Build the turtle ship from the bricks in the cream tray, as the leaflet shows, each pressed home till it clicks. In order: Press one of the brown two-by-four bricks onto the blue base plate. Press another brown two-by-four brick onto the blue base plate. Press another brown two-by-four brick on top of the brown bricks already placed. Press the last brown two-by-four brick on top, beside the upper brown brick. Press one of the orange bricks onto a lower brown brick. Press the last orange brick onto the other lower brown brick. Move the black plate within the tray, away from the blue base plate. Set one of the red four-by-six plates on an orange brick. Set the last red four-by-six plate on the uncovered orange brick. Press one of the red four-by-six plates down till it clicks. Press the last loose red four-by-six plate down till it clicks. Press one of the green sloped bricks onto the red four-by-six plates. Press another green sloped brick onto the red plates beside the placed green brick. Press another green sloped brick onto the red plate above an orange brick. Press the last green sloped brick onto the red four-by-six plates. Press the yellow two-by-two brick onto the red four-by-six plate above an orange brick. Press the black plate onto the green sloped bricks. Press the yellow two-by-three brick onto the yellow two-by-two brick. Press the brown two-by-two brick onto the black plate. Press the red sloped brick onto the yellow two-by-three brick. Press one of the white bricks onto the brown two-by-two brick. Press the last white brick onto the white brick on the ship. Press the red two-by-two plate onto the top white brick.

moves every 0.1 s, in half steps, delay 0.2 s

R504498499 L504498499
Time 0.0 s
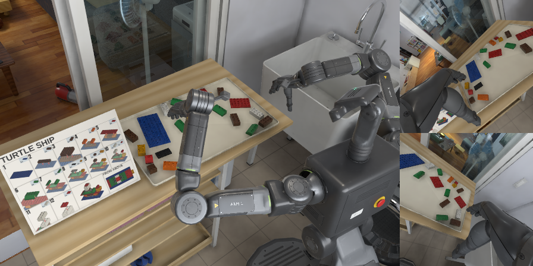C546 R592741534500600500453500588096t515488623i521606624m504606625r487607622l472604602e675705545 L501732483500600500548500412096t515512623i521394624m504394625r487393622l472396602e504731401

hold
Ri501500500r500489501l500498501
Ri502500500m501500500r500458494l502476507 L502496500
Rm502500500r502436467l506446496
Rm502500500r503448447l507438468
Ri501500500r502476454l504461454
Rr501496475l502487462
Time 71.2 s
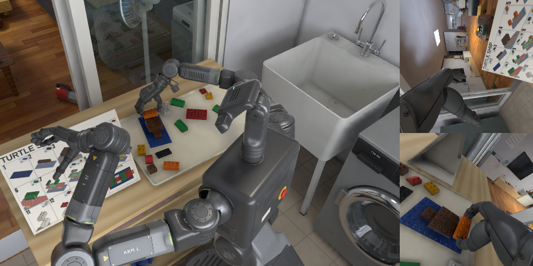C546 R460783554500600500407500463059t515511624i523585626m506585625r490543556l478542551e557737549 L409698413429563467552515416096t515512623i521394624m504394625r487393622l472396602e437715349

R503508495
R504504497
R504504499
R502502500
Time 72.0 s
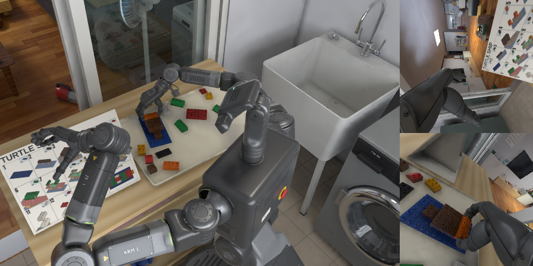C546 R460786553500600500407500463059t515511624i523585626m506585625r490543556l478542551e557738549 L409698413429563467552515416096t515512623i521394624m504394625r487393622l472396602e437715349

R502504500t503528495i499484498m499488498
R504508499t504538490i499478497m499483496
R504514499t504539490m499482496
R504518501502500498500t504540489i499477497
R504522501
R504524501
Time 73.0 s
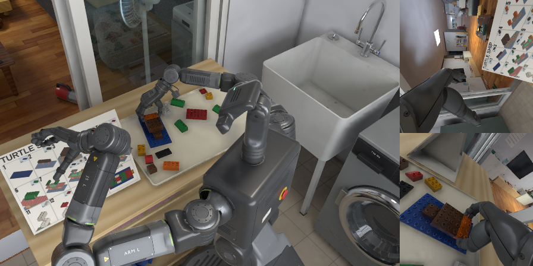C546 R460788553500600500407500463058t515512624i524584625m506585625r490543556l478542551e557739549 L410698413429563467552515416096t515512623i521394624m504394625r487393622l472396602e437715349

R504516501t503532493i498483498m500486497
R504510499500500498500t502528495i498485499m500488498
R504506499t502525496i499486499m499489498
R504504501498500500500t502523497m500490499
R504502501t502522497
R504502499500500500500t502521497i499487499m500491499
R504502499
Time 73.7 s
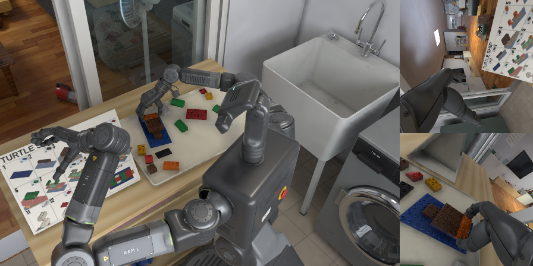C546 R460787553499600499407499463058t515511624i524584625m506585625r490543556l478542551e557739549 L409698413429563467552515416096t515512623i521394624m504394625r487393622l472396602e436715349

Rt502520498m499492499
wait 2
R502498500t501510500i500494500m500496500
Rt500500499i501500500m501500500
R504496501t500499500i500501500m500501500
R504494499t500499500i500502500m500502500
R504486499t500499500i499502500m500502500
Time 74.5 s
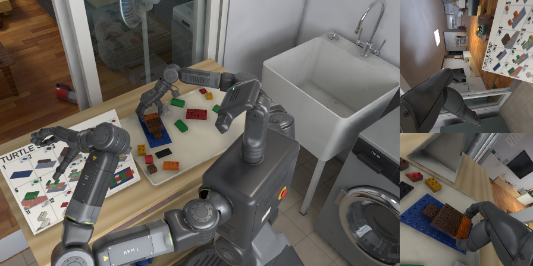C546 R460787554500600500407500463062t515509624i524586625m506586625r490543556l478542551e557739549 L409698413429563467552515416096t515512623i521394624m504394625r487393622l472396602e436715349

R502476498t500498500i500503500m500503500
R506466489500502500500t500493500i500505500m500506500r500498503l501498502
R511460475500504500500t500494500i500503500m500503500r500497504l500499502
R521464449500508500500i500502500r500498506l501498505
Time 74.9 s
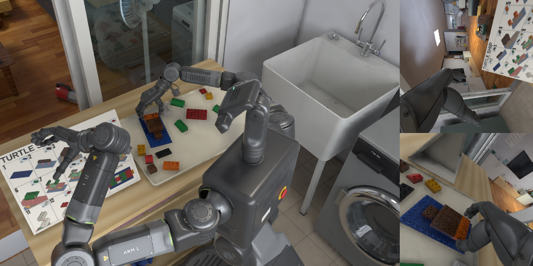C546 R460784553500600500407500464068t515507624i524589625m506589625r490543557l478541552e558737549 L409698413429563467552515416096t515512623i521394624m504394625r487393622l472396602e437715349

R530472425500514500500l500500504
R538486403500518500500r500500503l500499503
R543492388500520500500r500500502l500500502e549488509
R547500375500522500500r500500502e536490505
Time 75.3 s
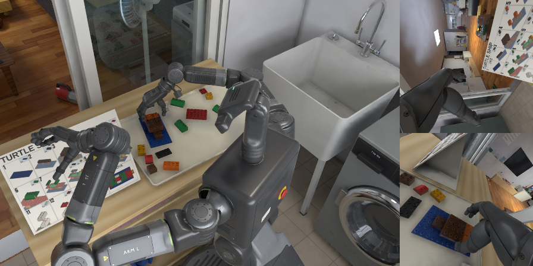C546 R466779538500600501404500473074t515503624i524591625m506591625r490540563l478540557e565735551 L409697413429563467552515416096t515512623i521394624m504394625r487393622l472396602e437715349

R550502368498524500500r500500502l501500502
R551508366498524500500r500500502
R552516368498524498500r500500502
R547522377498522498500l500500501
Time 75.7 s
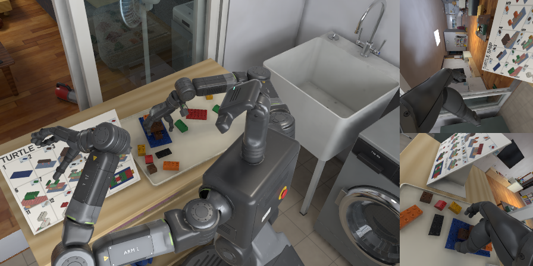C546 R475779517499600501401500486074t515503624i524591625m506591625r490540565l479540558e571734552 L409697413429563467552515416096t515512623i521394624m504394625r487393622l472396602e437715349

R541524388498520500500
R531526417500516500500
R523526440500512500500e470524492
R514524467
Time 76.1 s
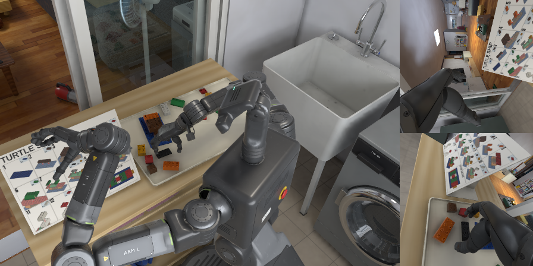C546 R483784495499600500400499499074t515502624i524591625m506591625r490540566l479540559e565740550 L409698413429563467552515416096t515512623i521394624m504394625r487393622l472396602e437715349

R507516484
R504508497
hold
hold
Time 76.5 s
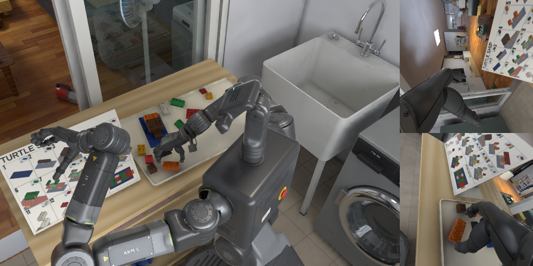C546 R485788491500600500400500502074t515502624i524591625m506591625r490540566l479540559e563742549 L409698413429563467552515416096t515512623i521394624m504394625r487393622l472396602e436715349

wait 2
R502506500t500501500
R504516499
R506526499
R506528501
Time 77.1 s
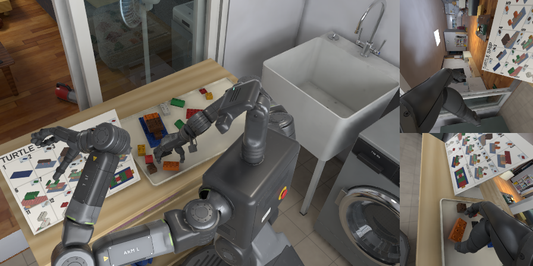C546 R485789491500600500400500502073t515503624i524591625m506591625r490540566l479540559e563743549 L409698413429563467552515416096t515512623i521394624m504394625r487393622l472396602e436715349

R504524501
R502514500
R502506500
hold
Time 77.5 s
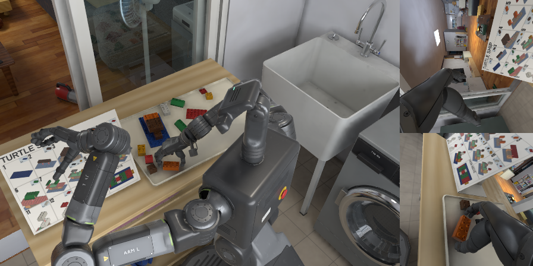C546 R485794491500600500400500502073t515503624i524591625m506591625r490540566l479540559e564746549 L409698413429563467552515416096t515512623i521394624m504394625r487393622l472396602e436715349

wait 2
Rt500503500i500498500m500497500
Rt500506500i500495500m500495500
Rm500495500
Rt500505500i500495500m500495500
Rt500505500i500495500m500495500
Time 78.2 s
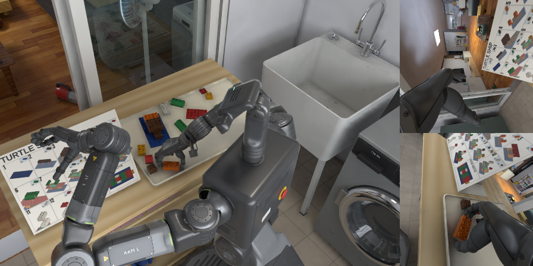C546 R485794491500600500400500502066t515507624i524588625m506588625r490540566l479540559e564746549 L409698413429563467552515416096t515512623i521394624m504394625r487393622l472396602e436715349

Rt499500500i500495500m500495500
Rt500504500i500499500m500499500
Rt501511500i500497500m500497500r500500498l500500499
Rt501519499i499495500m500495499r500500497l501500497
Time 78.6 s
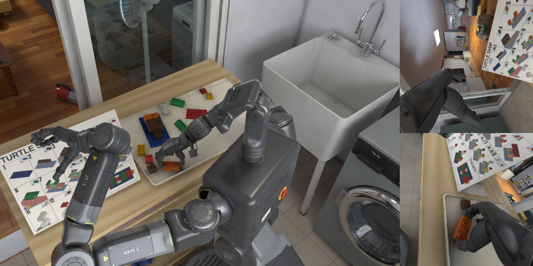C546 R485794491500600500400500502061t515507624i524584625m506584625r490540566l479540559e564746549 L409698413429563467552515416096t515512623i521394624m504394625r487393622l472396602e436715349

Rt501519499i499492500m500492499
R500496500t501518498i499491499m500491498r500500497
R500490502i499490499m500490498r500500497l500500498
R501478504l500500498
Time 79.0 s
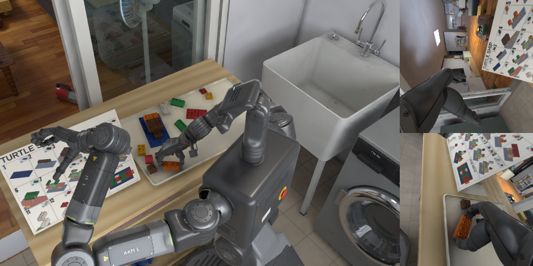C546 R485794491500600500400500502059t515511625i524585626m506585625r490540563l479540557e564746549 L409698413429563467552515416096t515512623i521394624m504394625r487393622l472396602e436715349

R496464513500498500500t501518498r500500497l500500498
R491454526500494500500i500491500m500491499r500500497l500501498
R483454548500486498500
R477456568500480498500r500501497l500501498
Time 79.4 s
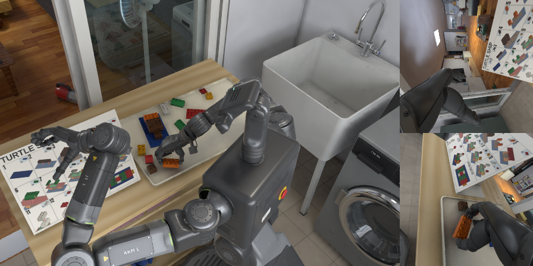C546 R484789493500600500400500500059t515510625i523584625m506584625r490540560l479540554e565743550 L409698413429563467552515416096t515512623i521394624m504394625r487393622l472396602e436715349

R467460592500474500500
R461466605498470502500
R457474614498466502500r499501499l500501499e513468506
R457484614500466502500
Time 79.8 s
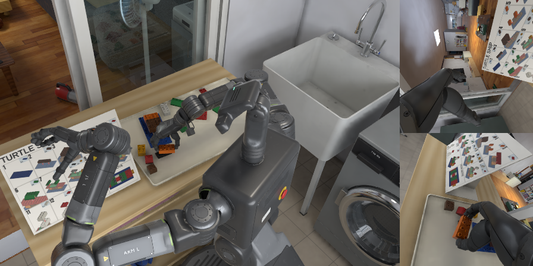C546 R478781509501600500401501484059t515510625i524584626m507584625r491541557l478541552e570735552 L409698413429563467552515416096t515512623i521394624m504394625r487393622l472396602e436715349

R462494599500470502500
R472502575500478500500r500502499l500500499
R484506546500486500500
R494508524
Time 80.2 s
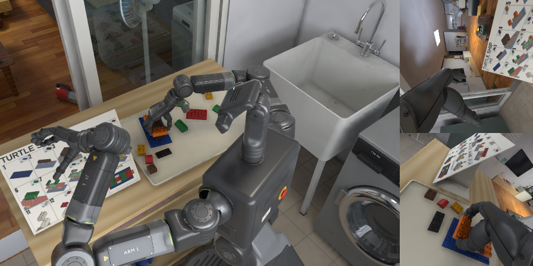C546 R470780528500600499406500466059t515510625i524584626m507584625r490542556l478542551e569733552 L409698413429563467552515416096t515512623i521394624m504394625r487393622l472396602e437715349

hold
R502502502502498502500
R502498500
hold
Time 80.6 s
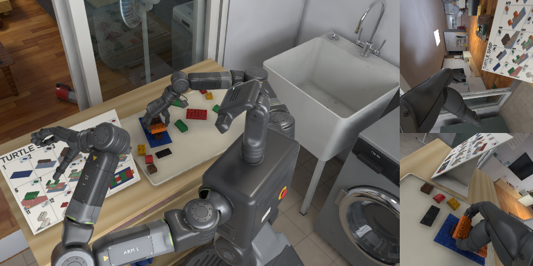C546 R469781531500600500407500463059t515510625i524584626m507584625r490543556l478542551e568734552 L409698413429563467552515416096t515512623i521394624m504394625r487393622l472396602e437715349

hold
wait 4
R502510500500500498500
R502522502498500498500
R502528502
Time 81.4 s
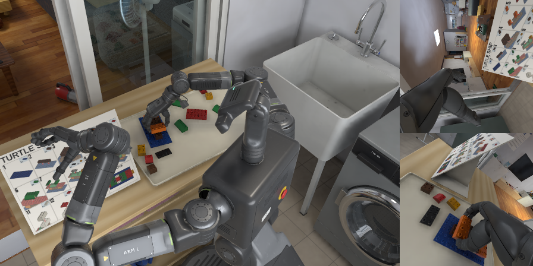C546 R469781531500600500407500462059t515510625i524584626m507584625r490543556l478542551e568734552 L409698413429563467552515416096t515512623i521394624m504394625r487393622l472396602e436715349

R502522502
R502514502
R500508502
R500504502
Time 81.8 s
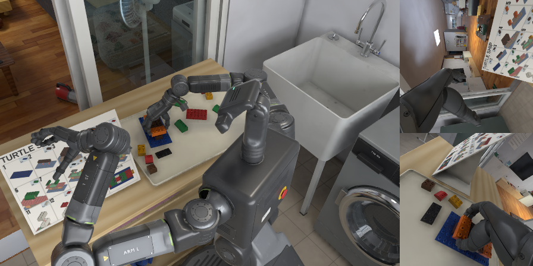C546 R469786531501600499407500462059t515510625i524584626m507584625r490543556l478542551e567736552 L409698413429563467552515416096t515512623i521394624m504394625r487393622l472396602e436715349

R502504500
R504504499
hold
hold
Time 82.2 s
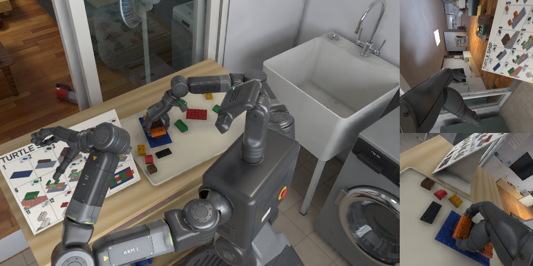C546 R469787531500600499407500462059t515510625i524584626m507584625r490543556l478542551e567737551 L409698413429563467552515416096t515512623i521394624m504394625r487393622l472396602e436715349

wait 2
R502504500t503529495i499486499m499486498r500499501l501500501
R504510499t504539490i498481497m499481495
R504516499502500498500i498480497
R504520499t504540489i498479497m499480495r500500499
R504524501l500500499
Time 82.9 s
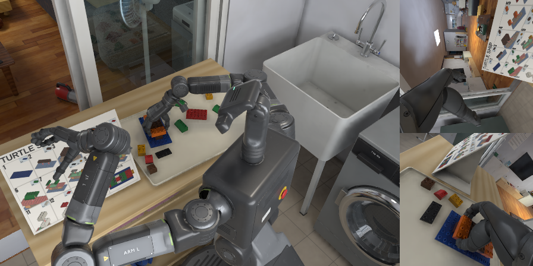C546 R469787531500600499407500462058t515511624i524583625m506583625r490543557l478542551e567737551 L409697413429563467552515416096t515512623i521394624m504394625r487393622l472396602e436715349

R504522501
R506522501
hold
Rt503540490m500481496
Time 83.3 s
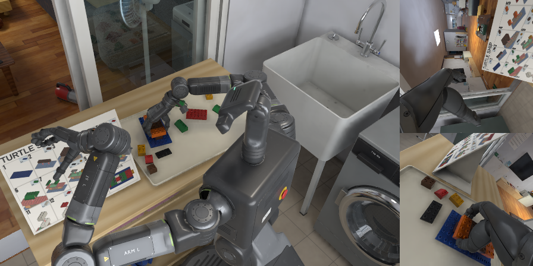C546 R469788531500600500407500462057t515511624i523583625m506583625r490543556l478542551e567738551 L410697413429562467552515416096t515512623i521394624m504394625r487393622l472396602e437715349

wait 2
R504518501t502535493i499483498m500483497
R504512501t502530495i499485499m500486498
R504508501t502527496i499487499m500487498
R504504501498500498500t501525496i499488499m500488498
R504502501t501524497i499489499m500489498
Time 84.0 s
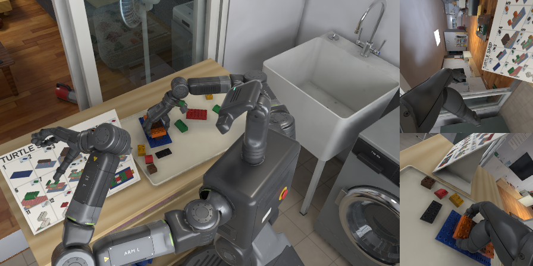C546 R469788531500600500407500462058t515510624i523583625m506583625r490543556l478542551e567737551 L409698413429563467552515416096t515512623i521394624m504394625r487393622l472396602e437715349

Rt501522497
Ri500490499m500490498
Rt501521498
Rm500490499
Rt501520498
R504502499
R502498500500500500500t501515499i499493500m500492499
Rt500505500i500497500m500497500
R504498499t500499500i500501500m500501500
R504496499t500499500i500501500
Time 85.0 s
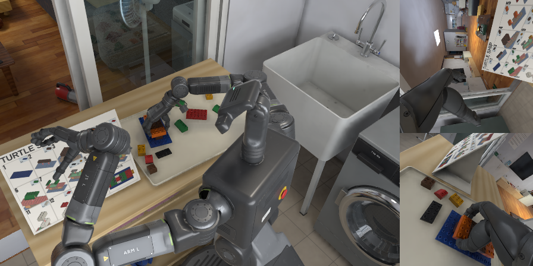C546 R469788531500600499407500462059t515510624i524584625m506584625r490543556l478542551e567737551 L409698413429563467552515416096t515512623i521394624m504394625r487393622l472396602e436715349

R504494499t500499500i500502500m500502500
R502490500t500498500i500502500m500502500
R502482500t500494500i500506500m500506500r500499502l500499501
R502470500i500505500r500497503l501497503
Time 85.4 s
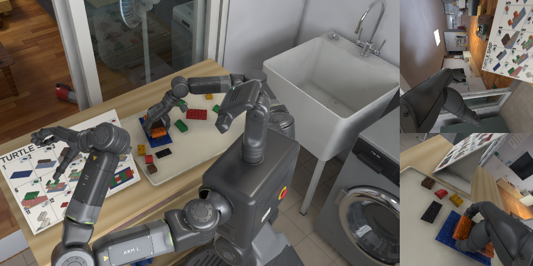C546 R469787531501600499407500462065t515507624i524587625m506587625r490543556l478542551e568737551 L409698413429563467552515416096t515512623i521394624m504394625r487393622l472396602e436715349

R502462500502500500500m500503500r500498506l500499504
R502464500t500499500r500499504l500499503
R500474500r500500503l500500506
R502486500r500501504
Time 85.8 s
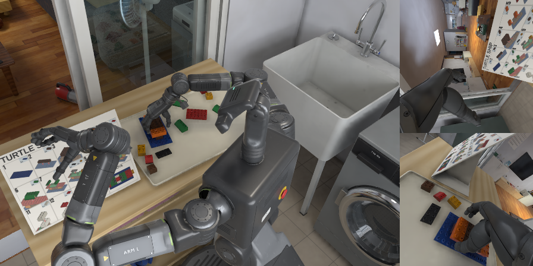C546 R469781532501600500407501462074t515502624i524591625m506591625r490540561l478540554e567735552 L409698413429563467552515416096t515512623i521394624m504394625r487393622l472396602e437715349

hold
hold
R502498500500500502500r500500502
hold
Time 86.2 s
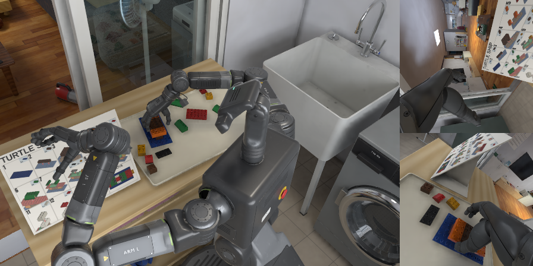C546 R469780532501600500407501462073t515503624i524591625m506591625r490541565l478539559e567734552 L409698413429563467552515416096t515512623i521394624m504394625r487393622l472396602e436715349

Rr500499501
Ri499501500m500499500
Rt500497500i497504500m499487497
Rt500491500i495510500m498465482
Rt500487499i493512499m499459463
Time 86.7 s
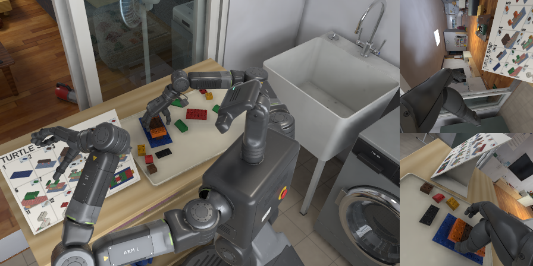C546 R469780532500600500407500462072t515501625i522593625m506583624r490540566l478539559e568734552 L409698413429563467552515416096t515512623i521394624m504394625r487393622l472396602e436715349

Rt500488498i494510498m501468454
hold
hold
Rt500499500
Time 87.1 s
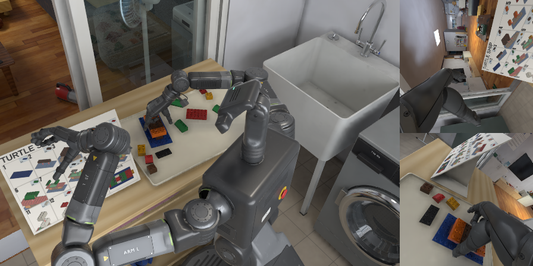C546 R469780532500600500407500462071t515488623i516605624m506544579r490540566l478539559e568734552 L409698413429563467552515416096t515512623i521394624m504394625r487393622l472396602e436715349

Rm500500499
Rm500500499
hold
R502492498500498500500t500505502i499489502
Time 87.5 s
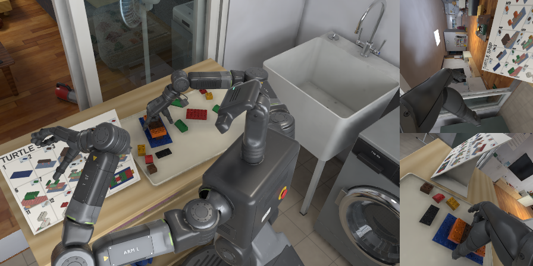C546 R469780532500600500407500462073t515487623i515606623m506544575r490540566l478539559e568734552 L409698413429563467552515416096t515512623i521394624m504394625r487393622l472396602e436715349

R503478495500492500500t500510502i499483500
R504464489500480500500t500511501i500483496
R506460480500462500500t500511500i500487490
R509466472500442500500t500509497i501489484
R512478467500428500500t500510491i501490487
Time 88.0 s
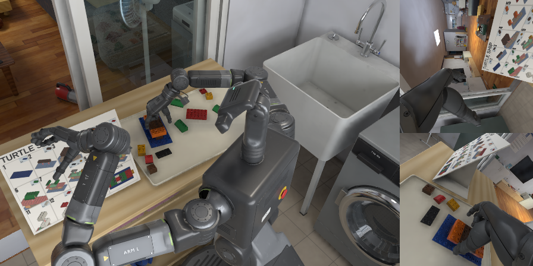C546 R470776530500600500411500455053t515498625i515587622m506544574r490540566l478539559e566733552 L409698413429563467552515416096t515512623i521394624m504394625r487393622l472396602e436715349

R513486463500420500500t501513483i502490493e451500491
R512496459500416500500t501510485i502490498e444502486
R512504459500414500500t501511490i501495500e438504484
R512512459500414500500t501510497i501496500e435508478
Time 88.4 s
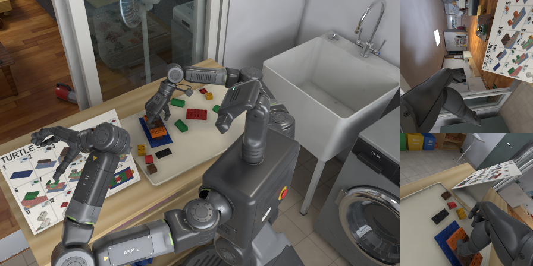C546 R472772524500600500441500419031t516513613i516574608m506544574r490540566l478539559e558733550 L409698413429563467552515416096t515512623i521394624m504394625r487393622l472396602e436715349

R515520460500414500500t500503500i500499500e434510476
R513526461500416500500t499501499i500495498m500500499r500500499l501500499e435510472
R513540461500418500500t500500499i500499500m501500500r499500500l501500501e435514470
R513550463500422500500t501503499m500500501e441518469
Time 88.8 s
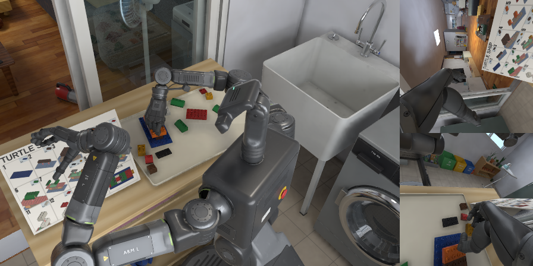C546 R474775516500600500494500400020t517521607i517569608m506544574r490540566l478539559e546735546 L409698413429563467552515416096t515512623i521394624m504394625r487393622l472396602e437715349

R512558469500434500500t501505500m500500501r500500501l500500501e453524470
R510560480500452500500t500502499i500498499m500500499r501500500e467524476
R506552489500472500500t500501500i500501500m500500499
R505538495500488500500t500501500
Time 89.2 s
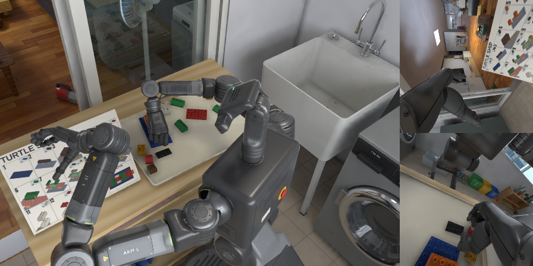C546 R476785510500600500542500409016t517524606i518568608m506544575r490540566l479539560e537739540 L409698413429563467552515416096t515512623i521394624m504394625r487393622l472396602e437715349

R502520500m500500501r499500500
R502506500
R502500500
hold
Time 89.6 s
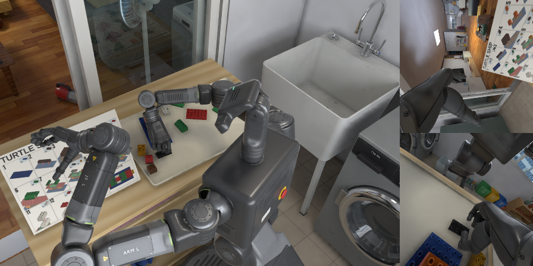C546 R476792509500600500549500413016t517526606i518568608m506543574r490540566l479539560e536742539 L409698413429563467552515416096t515512623i521394624m504394625r487393622l472396602e437715349

hold
R502506502
R502516502
R502528502
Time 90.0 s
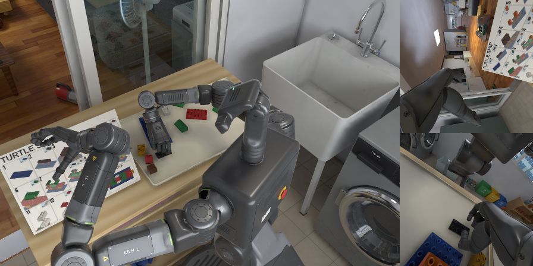C546 R476792509500600500549500413015t517526606i518568608m506544575r490540566l479539560e536742539 L409698413429563467552515416096t515512623i521394624m504394625r487393622l472396602e437715349

R502532502
R502526502
R502516502
hold
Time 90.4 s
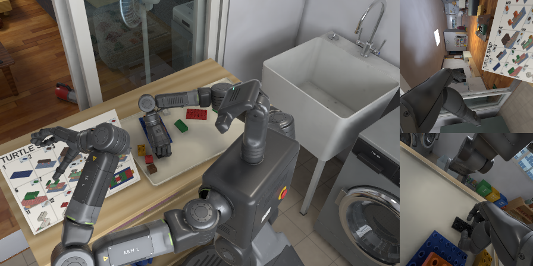C546 R476798509500600500549500413015t517526606i518568608m506544575r490540566l479539560e536745538 L409698413429563467552515416096t515512623i521394624m504394625r487393622l472396602e437715349

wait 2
Rt500503500i500497500
Rt501508500i501492500
Rt500506500i500498500
Rt500503499i500497499m500500498r500500499l500500499
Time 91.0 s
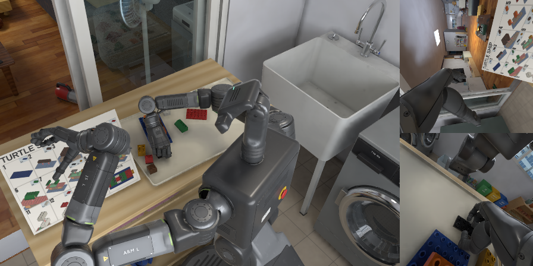C546 R476799509500600500549500413014t517527606i518567608m506544575r490540566l479539560e536745537 L409698413429563467552515416096t515512623i521394624m504394625r487393622l472396602e437715349

Rt500498499i500498499m500500499
Rt500501499i501494498m500500498r500501498l500500498
Rt501505497i502491496m500500497r500500497l501500497
Rt500508497
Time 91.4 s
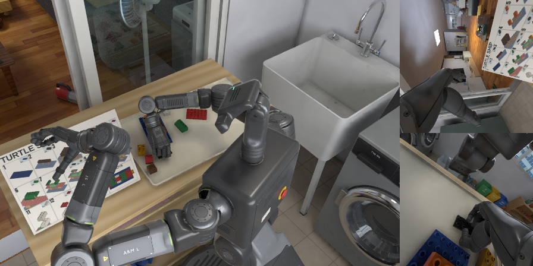C546 R476799509500600500549500413009t517530606i518563607m507544573r490540565l478539559e536745537 L409698413429563467552515416096t515512623i521394624m504394625r487393622l472396602e437715349

Rt501510496i502491497m500500497r500500497l501501497
Ri501491497m500500497r500500497
Rm500500497l500501498
Rm500500497r500501497l500500498
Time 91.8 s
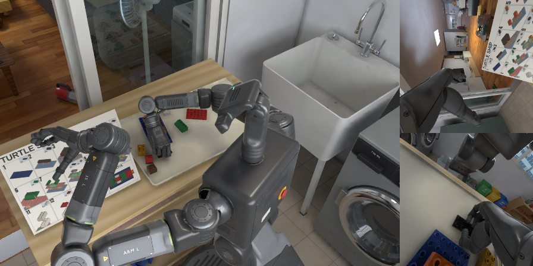C546 R476799509500600500549500413008t518530606i519562608m507544570r490540562l479540556e536745537 L409698413429563467552515416096t515512623i521394624m504394625r487393622l472396602e437715349

Ri502490495m500500497l500500498
Rt501508496i502491496m500500497r500501497l500501498
R504494499t500504498i501495498m500500497l500501498
R506486499m500501498r500501498
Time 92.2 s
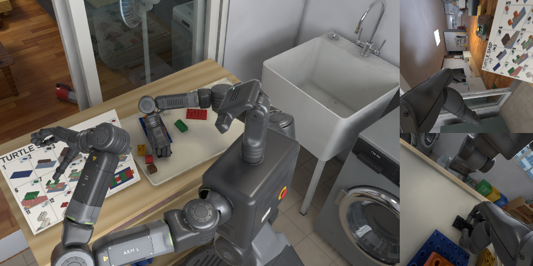C546 R476799509500600500549500413008t518531607i518562608m507544566r490541559l478540553e536745537 L409698413429563467552515416096t515512623i521394624m504394625r487393622l472396602e437715349

R512480498500510500500
R523478493500522500500t500505498i501494498m500501499r500502499
R537484489500538500500e559500533
R546488485500548500500e579502538
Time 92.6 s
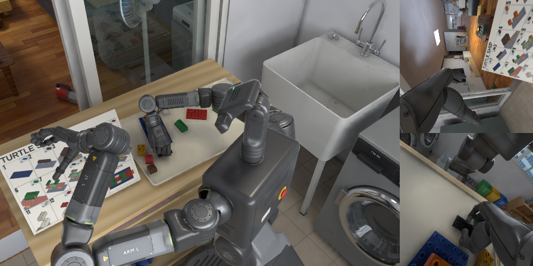C546 R477796509500600500546500411008t518531607i518562608m507545563r490542557l478541552e539744540 L409698413429563467552515416096t515512623i521394624m504394625r487393622l472396602e437715349

R550494484500552500500e586504534
R550498484498552500500e587506528
R540502486498542500500
R527502491498528500500
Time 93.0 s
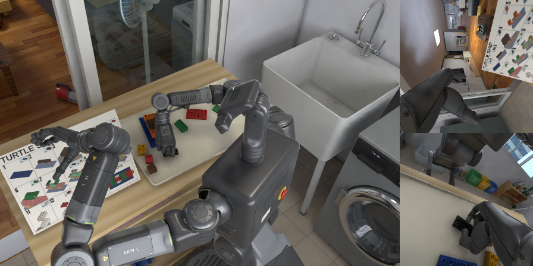C546 R487795506500600501512501401008t518530607i518562609m507545563r490543556l478541551e554745546 L409697413429563467552515416096t515512623i521394624m504394625r487393622l472396602e437715349

R513502495500514500500
hold
R502500500
hold
